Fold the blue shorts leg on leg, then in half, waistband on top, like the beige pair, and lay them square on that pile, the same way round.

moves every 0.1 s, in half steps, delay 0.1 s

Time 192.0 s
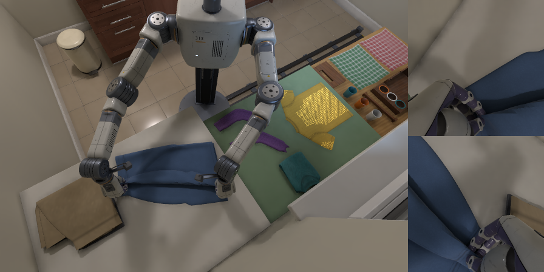C568 R417721278491592538521539411000t518543622i523559626m504558625r488552622l472553609e425667360 L524720276491592538479461590000t518454622i523441626m504446624r488449621l472447609e565658350

hold
hold
hold
Rt500522489i497483493m500493497r500501500l500501500 Lt501480489i497518493m500505497l500499500
Rt499511496i498490497m500496499r500503500l500504500 Lt499492496i497511496m500502499r500497500l500496500
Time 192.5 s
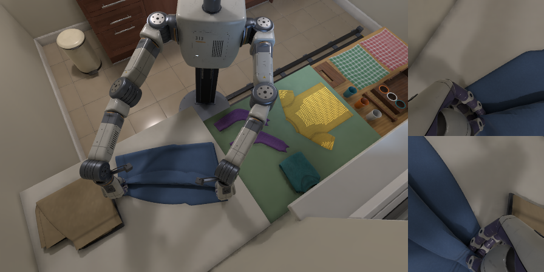C568 R417721277490591539521541411000t518543622i522559626m504558625r488552622l472553609e427666359 L524721275491591539479459589000t518454622i524441626m504446624r488449621l472447609e564658350

Rt497497501i498497499m500499500r500506500l500506500 Lt498506501i497504499m500497501r500493500l500494500
Rt497493502i500500499m500501501r500506500l500506500 Lt498510502i498501499m500496501r500493500l500494500
Rt497492501m501501500l500504500 L500500500t498511502m500495501l500495500
Lt499509502
Rt498492500i500504500m500504500r500505500l500505500 Lt500507501i500496500m500496500r500495500l500495500
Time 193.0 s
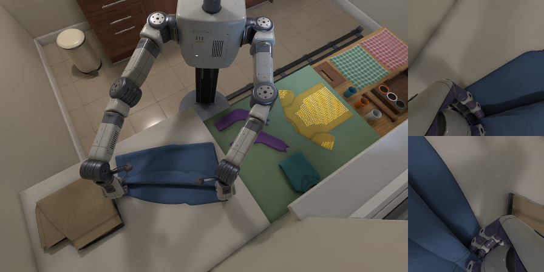C568 R417721277490591539521541411010t515534624i521559625m504559625r488558622l472561609e427666359 L524721275491591539479460589009t515466624i521442625m504441625r488442621l472439609e564658350

R502498500t499496500l500504500 L500500498t500503500r500496500
R502498498t500495500i500506500m500506500r500507500l500507500 L502498498t500505500i500493501m500494500r500493500l500494500
R501498496 L501498496i500495500
R501496496t501494500i500506500m500507500r500507500l500507500 L501496496t500506500i500493500m500493500r500493500l500493500
R503492495498500498500m500505500 L501494496498500498500
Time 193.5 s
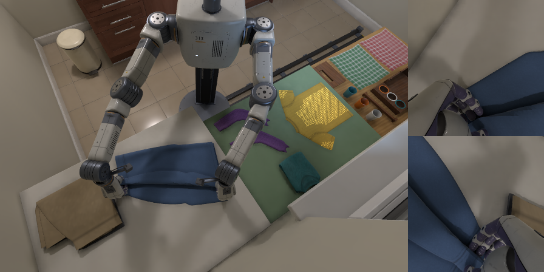C568 R417721277490591539521541411024t515528624i521566625m504566625r488567622l472569609e429664358 L524721274491591539479460589023t515473625i521434625m504434625r488433621l472432609e563659350

R501490496495500497500t500494500i500506500m500506500r500506500l500506500 L499490496496500499500t500506500i500493500m500494500r500494500l500493500
R501488494491500498500t500496500m500504500 L501486494491500498500
R499484494489500496500t500494500i500506500m500505500r500505500l500505500 L501482494487500497500t500506500i500494500m500495500r500495500l500495500
R501478496485500497500t500496500 L503478495483500496500m500496500
R500472500481500496500t500496500i500504500m500504500r500504500l500504500 L500472500481500496500t500505500i500496500m500496500r500496500l500496500e545468501
